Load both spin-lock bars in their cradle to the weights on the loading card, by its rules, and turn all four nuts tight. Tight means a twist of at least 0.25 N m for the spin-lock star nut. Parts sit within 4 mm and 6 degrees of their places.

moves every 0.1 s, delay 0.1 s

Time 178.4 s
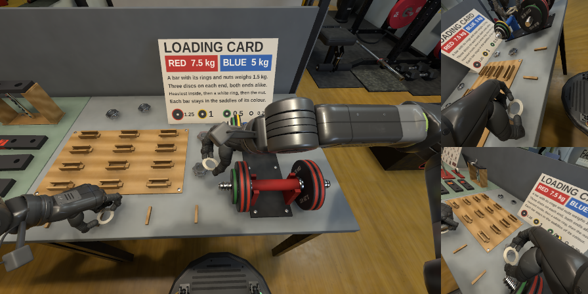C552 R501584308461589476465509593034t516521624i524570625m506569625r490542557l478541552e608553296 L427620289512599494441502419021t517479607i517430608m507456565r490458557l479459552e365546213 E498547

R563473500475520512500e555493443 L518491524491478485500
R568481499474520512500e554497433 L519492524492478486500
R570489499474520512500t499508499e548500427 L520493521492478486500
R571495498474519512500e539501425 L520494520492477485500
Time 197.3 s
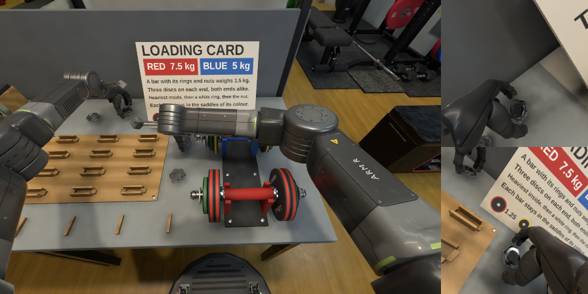C552 R467625355500600500497500600060t515510624i524585626m506585625r490540566l479539560e545567310 L400625397500600500504500400067t515493624i524411626m506412625r490460566l479461559e402566295 E498547

R501501499t500505500i500495500m500495500 L501500499t500496500i500504500m500505500
R501501500t500504500i500495500m500495500 L501500499m500505500
Rt500504500i500495500m500495500 Lt500496500i500504500m500505500
R501499499t500504500i500495500m500495500 Lt500496500i500504500m500505500
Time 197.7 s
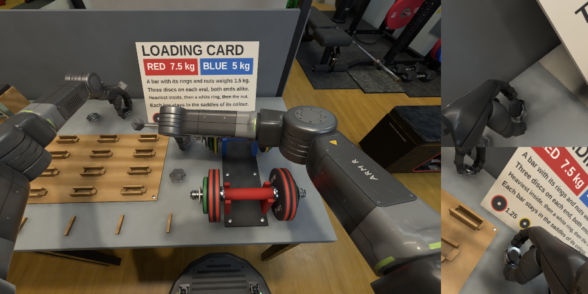C552 R467626355500600500497500600049t515515624i524579626m506579625r490540566l479539560e545567310 L400625397500600500504500400056t515488624i524417626m506419625r490460566l479461559e403566295 E498547

Rt500504500i500495500m500495500 Lt500496500i500504500m500505500
Rt500499500i500495500m500499500 Lt500496500i500505500m500505500
Ri500498500 Lt500496500i500505500m500505500
Rt500509499i499497499m500496499r500500499l500500499 Lt500496500i500505500m501500500
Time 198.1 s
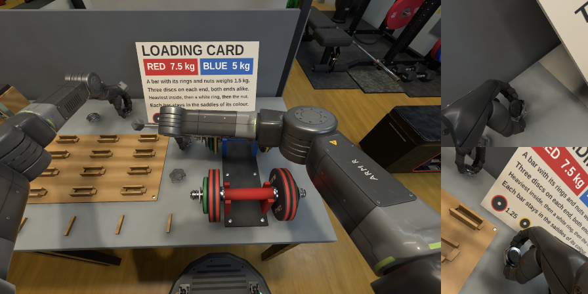C552 R467625355500600500497500600048t515514624i524576626m506578626r490540566l479539560e545567310 L400625397500600500504500400048t515485624i524422626m506423626r490460566l479461559e403566295 E498547

Rt501519497i499493499m500491498r500500497l500500497 Lt500501500i500505500m500499500
Rt502525495i499490498m500489497 Lt500497499i500502499m500503499
Rm499489497r500500497l501500497 Lt500487498i499506499m500508498r500500498l500500499
Rt502523495i499488498m499487497r500500497l501501497 Lt501478496i499509498m500511497r500500497l500500497
Lt502476495i499511498m500511497
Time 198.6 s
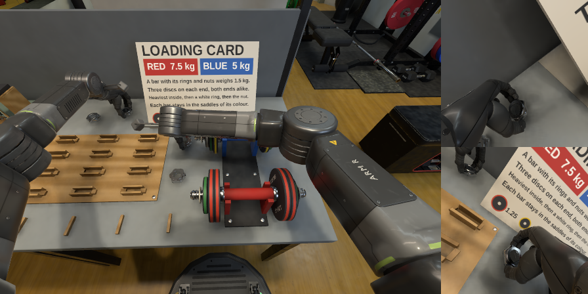C552 R467626355500600500497500600044t515517624i524575625m506577625r491540562l479539556e545567310 L400625397500600500504500400045t515484624i524424625m506424625r490460564l479461558e403566295 E498547

Rr500500497l500500498 L502498498t502476495i499511498m499512497r500500497l501500497
R501497499r499500497l500500498 L502497498r500500497
R502491499499501501500 L502493497500499499500l501499498
R502481499498502502500r500501498l500501498 L503487495499497498500r500500497l500500498
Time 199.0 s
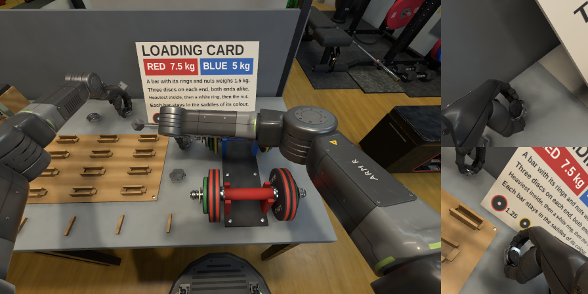C552 R467625355500600500497500600044t515517624i524575625m506576625r490540559l479540553e545567310 L400625397500600500504500400045t516484624i524424625m506424625r491460561l479461555e402566295 E498547

R505464498495505505500 L507479488497492495500
R510448497491508509500e514479506 L512475480495487492500r500499497l500500498e480485489
R518438494488512513500t501524495r499501499l500501499e524476506 L517476470492480489500
R526437490485514515500e530479505 L522480463490476486500
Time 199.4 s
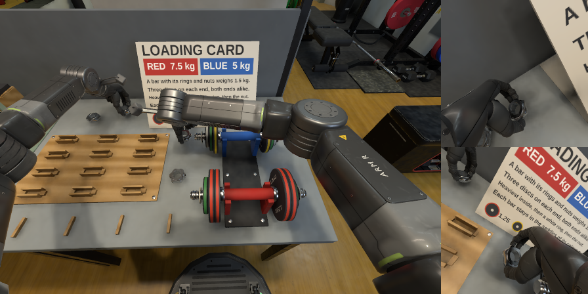C552 R470607354488599490507511599044t515517624i524575625m506576625r490541558l479541552e551559312 L404617390511599495520493402045t516484624i524424625m505424625r491459558l479460553e394561290 E498547

R536442485484515516500e540486502 L525486458489473484500r499499499l500499499
R544449482483515516500r500501499 L525490457489473484500
R552457477483516516500 L526492456488473483500
R558466473483516516500 L526493455488473483500t501477495i499512498r500499499l500499499
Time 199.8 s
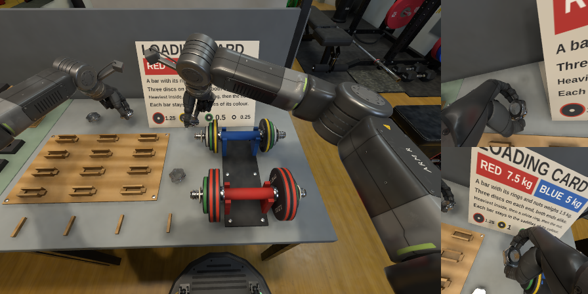C552 R482588348467591476521532592044t514517624i524575625m506577625r490542557l478541551e570556311 L413613376531594490547475415045t516484624i524424625m505424625r490459557l479459552e385559282 E498547

R562476470483516516500 L526495455488473483500
R564483469483515516500e565514475 L526496455488473484500
R566490468483515516500e568516466 L527496455488473484500
R566495467483515516500e569517457 L527496455488473484500
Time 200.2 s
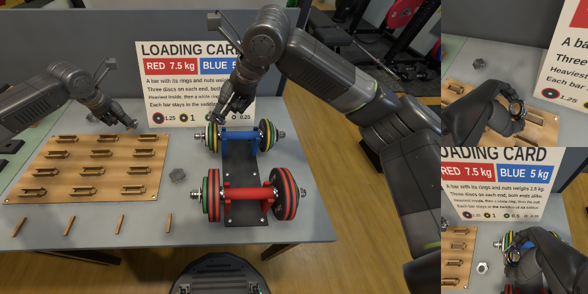C552 R505579336442575467529556577044t514517624i524575625m506577626r490542556l478541551e596561302 L424611358555583492565452442044t515484624i524424625m505424625r490458556l478458551e379559274 E498547

R566502466483515516500e567518447 L528497456486475484500
R566507465483516516500 L528497456483478483500
R565512464483516516500 L528497457479482483500
R563516464483515516500 L528498458476485484500e498502496
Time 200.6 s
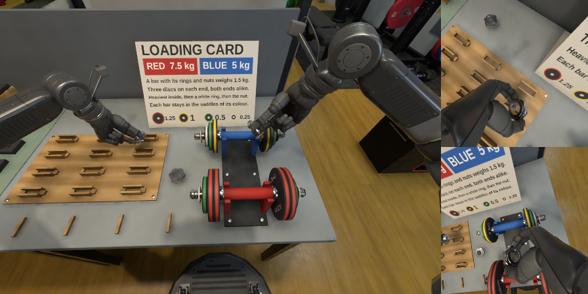C552 R529579324421552468529578556043t514517624i524575625m506577626r490542556l478541551e621567278 L435610342573569498566429476044t515484624i524424625m505424625r490458556l478458551e375560268 E498547

R561521464483515516500 L528499459473488484500e499502498
R558526464483515516500 L529499459473489483500
R553533463483515516500 L529500458472489482500
R545538464484515516500 L530499458473489482500
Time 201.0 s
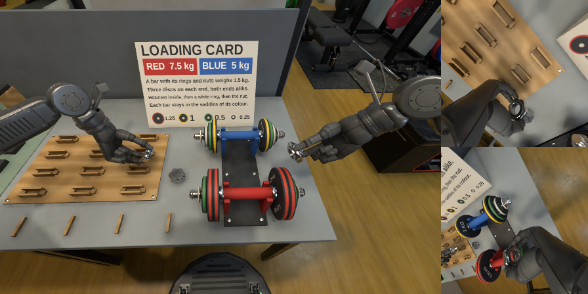C552 R552587310406526477519593531043t514517624i524575625m506577626r490542556l478541551e637555243 L446609325586550492550415514044t515484624i524424625m505424625r490458556l478458551e373562267 E498547

R531544469485515515500 L530500459473490482500
R518545475486514513500 L530500460473489483500
R506537483489510509500t503524495i498489498r500501499 L532501461473489483500
R499525490493506506500 L533501463473489483500
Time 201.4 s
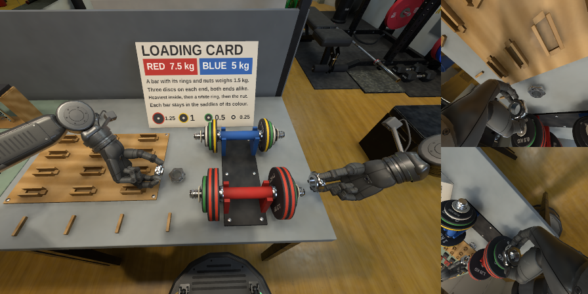C552 R563604300400504494503600509043t514517624i524575625m506577626r490542556l478541551e638543234 L459608309596526492526418552044t515483624i524424625m505424625r490458556l478458551e372567263 E498547

R496511496 L533501467475490484500
L531501472478491485500
R499499500 L524500481484493489500
L516500489489496493500
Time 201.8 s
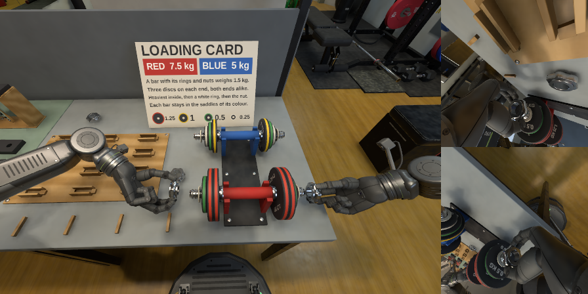C552 R562608298400500497500600505044t515517624i523575625m506577626r490543556l478541551e638545234 L472608297600504500502436577044t515484624i524424625m505424625r490458556l478458551e373572260 E498547

L508499496495498497500
R500499500
hold
hold
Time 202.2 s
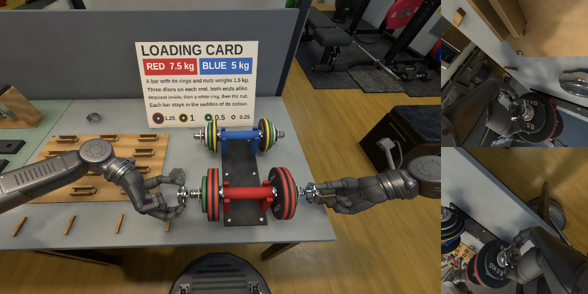C552 R562608298400500497500600505044t515517624i523575625m506577626r490543556l478541551e638545234 L475608295600500503498442581044t515484624i524424625m505424625r490458556l478458551e373574260 E498547

L499500500
hold
R498499501 L498500500
L498500501i498512498m501513496r500499500
L498500501
hold
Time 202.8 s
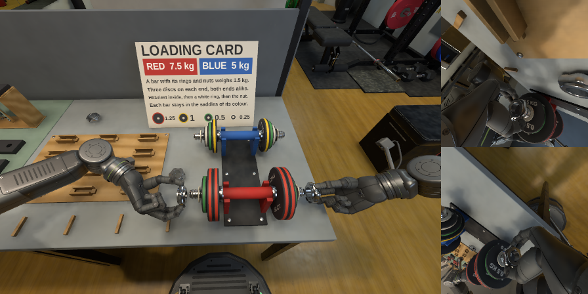C552 R562608298400500497500600505044t515517624i523575625m506577626r490543556l478541551e638545234 L474608295600500503498442581045t516484624i524424625m507424625r490457556l478458551e373574260 E498547

hold
R496499500 L502499500500500499500
R493500501 L505499501
R491500501 L506499501
R492500501t501523495m501487496 L506499501e502499505
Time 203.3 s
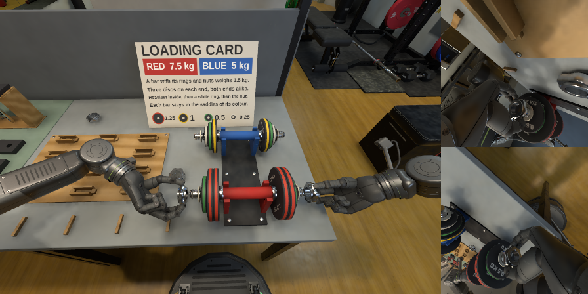C552 R560608299400500497500600505044t515517624i523575625m506577626r490543556l478541551e638546235 L475608296600499503497442581045t516484624i524424625m507424625r490457556l478458551e374574261 E498547

R492499500 L505499501e502498505
R493499499497500500500 L505499500502500500500
R496499500484500500500 L503500500516500501500
R497500500468500500500 L501500500532500501500
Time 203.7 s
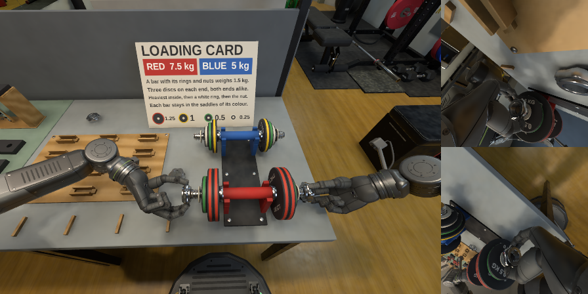C552 R558609299400500497500600502044t514517624i524575625m507577625r490543556l478541551e638549237 L477609296600500503498440580044t516484624i523425625m507425625r490457556l478458551e374574262 E498547

R497500499458500499500 L501500500542500501500
R497500499456500499500 L501500500544499501500
R497500499455500499500e492534528 L501499500545499501500
R498500499458500499500 L501499500542500501500t500476495i499511498m500511497
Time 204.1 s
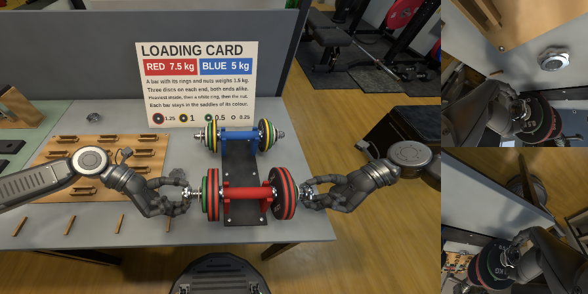C552 R558609298400500498501582443044t514517624i524575625m507577625r490543556l478541551e636562245 L478609296600500503499404530044t516484624i523425625m507425625r490457556l478458551e369569253 E498547

R498499499472499500500 L501499499528500501500
Rt504524495
L500499499503500500500
hold
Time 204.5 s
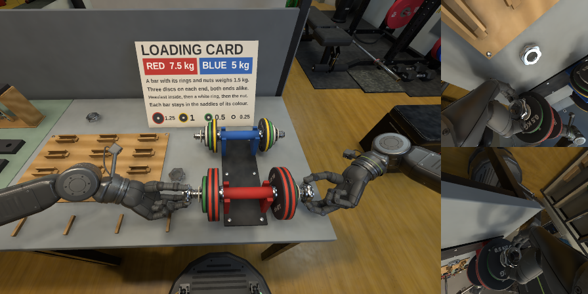C552 R558609298400500497502566425044t514517624i524575625m507577625r490543556l478541551e634566250 L478608296600500503500400506044t516484624i524425625m507425625r490457556l478458551e368568249 E498547

hold
hold
R500499500 L498499499
R502499500 L497499499
R502499500
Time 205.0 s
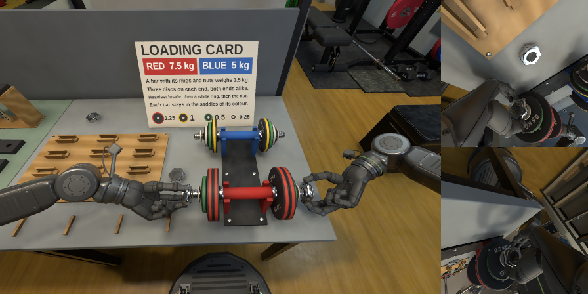C552 R558609298400499497502566425044t515517624i524575625m507577625r490543556l478541551e634566250 L477608296600500503499400505045t516484624i524424625m507424625r490457556l478458551e367568249 E498547

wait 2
R501497502t501512498i499494499m499493498 L498496500t499488498i499506499m500506498
R500494504t500501500i500499500m500499500 L499493501t499500500i500501500m500501500
R498490507t500499500i500501500m500501500 L500489501t500501500i500499500m500499500
R496487507t500497500i499500500 L502486504t500503500
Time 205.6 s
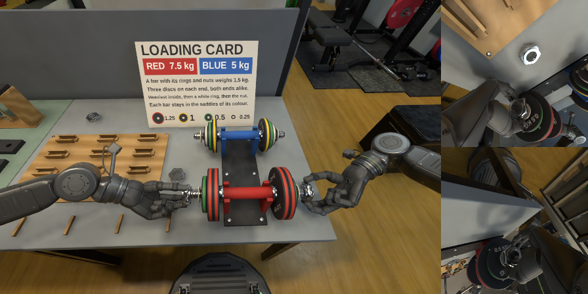C552 R558608299400500497502566425046t515518624i524578626m507580626r490543556l478541551e634567250 L477607296600500503500400506047t516483624i524420626m507420626r490457556l478458551e367567249 E498547

R496479501t500496500i499498499m500498499 L502486515500500499500t500504500i499502500m500502499
R496471495t500496500i499496500m500496499 L502487526t500504500i499505500m500505499
R496468498501501501500t500492500i498497500m500501499r500499504l500500502 L502483528500500499500t500508500i499501500m500504499r500502503l500501503
R497472505t500491500i498495501m499506500l500499503 L502479519499500499500t500508500i499497499r500503504e504496514
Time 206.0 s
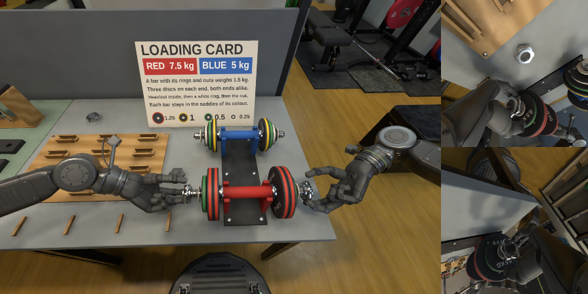C552 R557601298400500496503566425058t515514624i524591625m507581625r490543556l478541551e635563249 L478603302600500503500400505060t516487624i524418626m508407626r490457556l478458551e369568254 E498547

R498481515t500494500i499494500r500498507l501498506 L502478505i500495500m498509499r500502506l501502506
R498490521501500500500i501493500 L502479494t499502500i500497500m498508500
R498503527502500500500i502493500r500500503l500500503 L502483481m498507500r500500502l500500503
R498514529i503494501r500500502l500500502 L503487471498500500500m497505500r500500502l500500502
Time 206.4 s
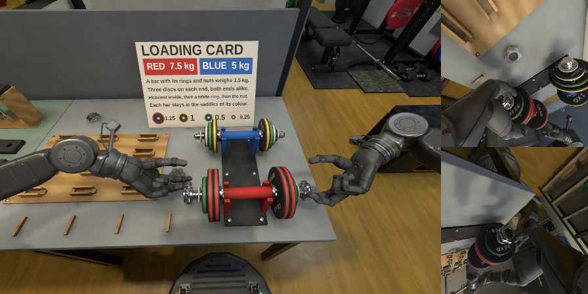C552 R557594303400500496503566425066t515507624i518587625m506588625r490541563l479539557e634566254 L478595304600500503499400505066t515494624i524413625m509414625r490460562l479461557e369565254 E498547

R498526527i505500501r500500502l500500502 L504497464m497500500r500500502l500500502
R497532519502501500500i504509501m502503500 L506504464m497493501
R495533507i505511500m503511502r500500502 L506514469497501499500m497491502r500500502
R493528496i504508500m503519503 L505519478497501499500i499485500m498490502
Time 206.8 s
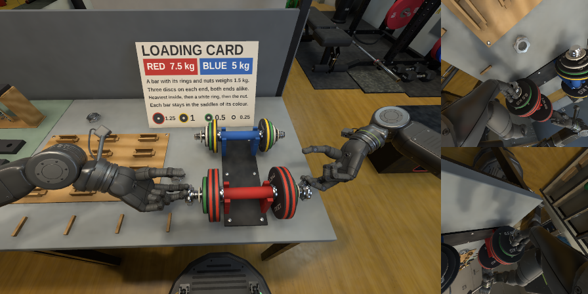C552 R557602312400500496503567426056t515506624i523583626m504573622r490541565l479539559e630573260 L479593292600500504500400506056t515494624i523427625m506419624r490460564l478461559e366562247 E498547

R493518484502501501500i501503500m503522504 L503523492i501478501m500495501
R494508477502501501500i499501500m503524503 L502523505498500499500i502474500
R495496470i498500500m501521502 L501520520i503479499m502500500
R497485470m499509500 L499514530
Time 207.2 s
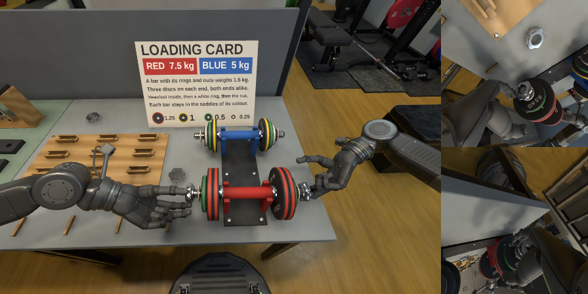C552 R556609307400500497502569427070t515506624i525588626m510595626r490541566l479539559e632571255 L480601290600500503499400509069t515493624i521406625m505412626r490460566l479461559e367566249 E498547

R499477475500500500500m498501500 L499506534500500500500i503498500
R500473482500500500500i498497500m497494500 L499498533i501506501
R499471493i497492500m497490500 L500488528i500510501m501506499
R499474503501500500500i498489500m498490499 L500482520500500500500i500510501m501511499
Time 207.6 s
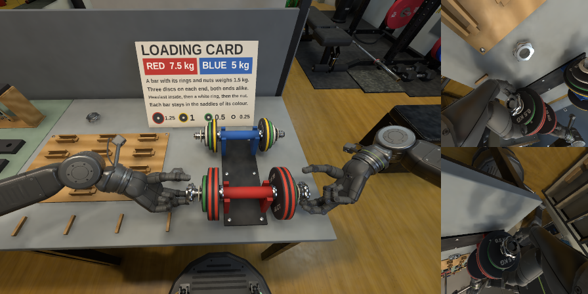C552 R555600298400500497502569428074t515506624i524596625m507596626r490541566l479539559e635563248 L480603302600500503499400510075t515494624i524405625m506403626r490460566l479461559e370569256 E498547

R499481514i499487500 L500479507499500500500i500506500m500514499e500491506
R499490522i501488501m500497500 L501479494m498515499
R498502528i501490501 L502482481m498511499
R498513530502501500500i503494501 L502487471498500500500
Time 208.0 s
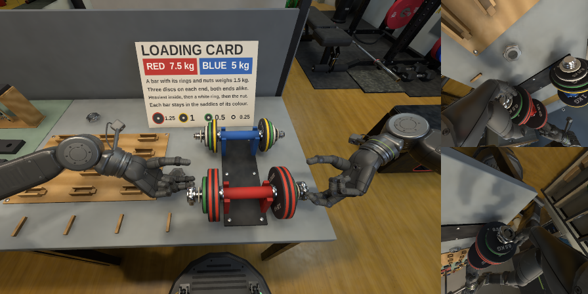C552 R555594304400500497502569428062t515506624i519579625m506587625r490541566l479539559e634566253 L480595304600500504499400509063t515494624i524413625m509420624r490460566l479461559e370566257 E498547

R498524527i505502500 L503495465m498500501
R497530520i503509500m502503500 L504502464m498493502
R495532510i503510500m503511501 L505512468i498494500m498492502
R493528498i502508500m503517503 L504519477497501499500i499486501m498492502
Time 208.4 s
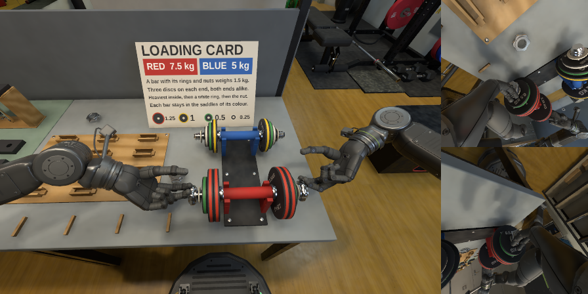C552 R555602312400500497502570428056t515506624i524582625m505573622r490541566l479539559e630573259 L480593293600500504500400509056t515494624i524426624m506420624r490460566l479461559e367563250 E498547

R494519486502500500500i500504500m503521503 L503523490i500480501m500495501
R494511478m502523503 L502524504i501474501m501497500
R494498471501500501500m501524503 L501521519499500500500i502476499
R496487469m498513501 L500515529i505486498
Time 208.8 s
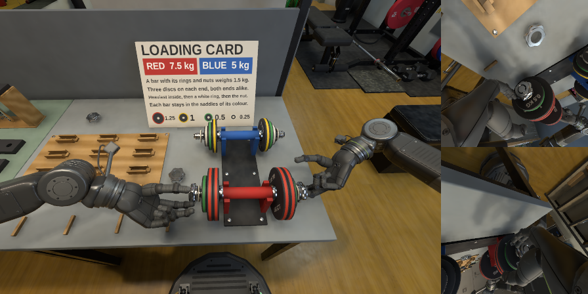C552 R554608307400500496503571430069t515506624i524587625m511593625r490541566l479539559e632572255 L481601290600500503499401512068t515493624i520408625m506413626r490460566l479461559e368567251 E498547

R499478475m498502500 L500507532i504497499
R499473481500500500500m497492500 L499499533500499500500i502505501
R499472492i497492501m497489500 L499490529i500510502m502506500
R499474502i497488501m498490500 L500483520i499510501m502511499
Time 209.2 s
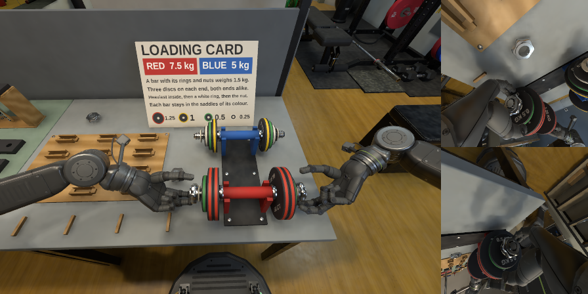C552 R553600297400500497502572430074t515506624i525596624m507595626r490541566l479539559e635563248 L482603303600500503499401513075t515494624i524404625m506404625r490460566l479461559e371570258 E498547

R499481514i498487501 L501480506499500500500m500513499
R499489522501500500500i500487501 L501478494i500503500m498514499
R499501528502500500500i501490501e492515521 L501481481m498512499
R498512530i503494501e490517523 L502486472m498508500
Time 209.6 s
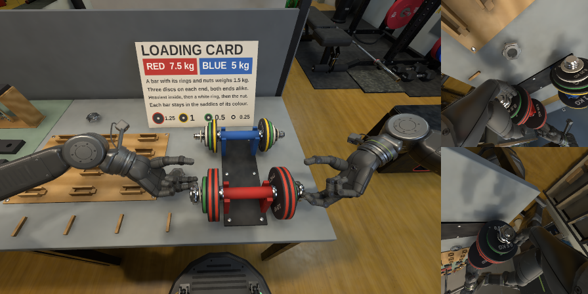C552 R553594303400500497502572430062t515506624i519580625m506588626r490541566l479539559e634566252 L482595304600500504499401512063t515494624i524412625m508419624r490460566l479461559e371567259 E498547

R498523528 L503494465m498501501
R497529522502501500500i503508500 L504501464497501500500m498494502
R496532511i503509500m502510501 L504511468i498495500m498492502
R494529499503501500500i502507499m503516502 L503519476496501499500i499487500m498492501
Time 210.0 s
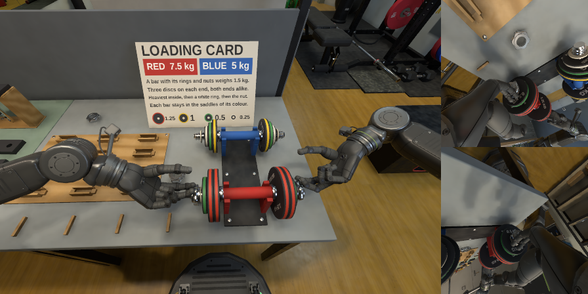C552 R553601312400500497502572431056t515506624i523581626m505574623r490541566l479539559e630572259 L482593294600500504500401513056t515494624i524425625m506420625r490460566l479461559e368565253 E498547

R495523485508500500500i500504500m503520503 L503526488491500499500i500481500m500495500e501507501
R495515474513500500500m502522503 L502530501486500499500i502474500
R497498468511500500500i499501500m501519502 L501524521489500500500i502476499
R499482468m499508500 L499515534494500500500i502487498
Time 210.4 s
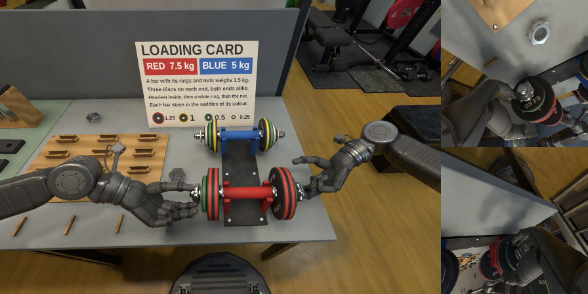C552 R552609306400500497502580440068t515506624i524587626m509593626r490541566l479539559e633569252 L483602291600499503499403526068t515493624i522408625m506413625r490460566l479461559e370569256 E498547

R500471473502500500500m498496500 L499504539i501501500
R499467478502500501500m498491500 L499498540498499500500i501509501m501501500
R499466487508500501500i498491501m498491500 L499491536493499500500i501510502m502508500
R499470495514500501500i499488501 L499487528487500499500i500506501m501512499
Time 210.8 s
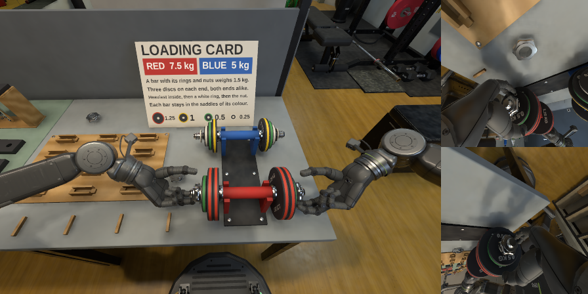C552 R552598295400500497501583444071t515506624i524595624m507591626r490541566l479539559e637557243 L483604306600500503499405530072t515494624i524409625m507404625r490460566l479461559e374572265 E498547

R499478504518500500500i500490501 L500485515482500499500m500511499
R499489512517500500500i500497500 L501485501482500499500i500501500m499503500
R498501523512500500500i500501500 L502483483488500500500m499498500
R498512532i500503500 L502482470
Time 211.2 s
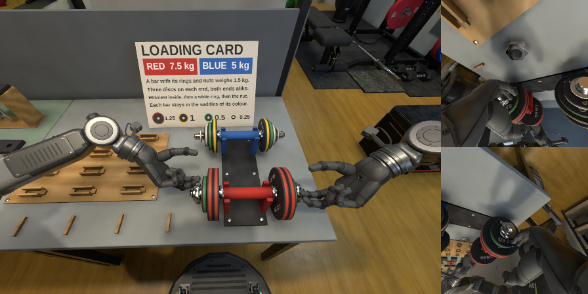C552 R551591297400500497501593463064t515506624i523583625m506588626r490541566l479539559e638553241 L484598311600499504498414550064t515494624i524412625m507416625r490460566l479461559e377571269 E498547

R498521534502500501500i502506500 L503486459m498494501e487488483
R498528530502500500500i502509500 L503494459497501499500m498490502
R496529518508500501500i502508499m502513501 L503504464491501499500i499492500m499489502
R495526505514500501500i500502500m502517502 L502512473485500499500i499485500m500495500
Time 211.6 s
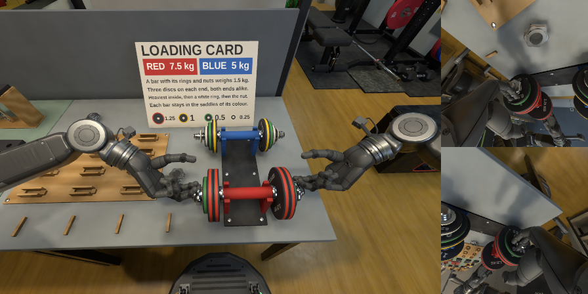C552 R551599310400500497501595469062t515506624i524588625m506578624r490541566l479539559e635565249 L484593296600500503498417555060t515494624i523427625m506411626r490460566l479461559e372568262 E498547

R497519489518501501500i500499500m501516501 L501520486481500499500i500480500m501500500
R500511478518501500500m501506500 L500525500482500499500i502480499m501503499
R501502468512501500500m500498500 L500527516488500499500i502493499m500503500
R501496463m499495500 L499527526i501503500
